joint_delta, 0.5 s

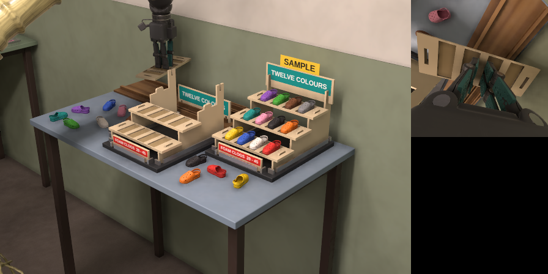R joints 123 7 35 78 -39 -59 -73, 871 -18 152, 1 0 -100, 93 36 1, 16. Torso joints 615. Base. Camera -283 -1617 793, 58 69 -43, 76 -65 -2

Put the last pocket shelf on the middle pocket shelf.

R550577551543457431297493 B500500500
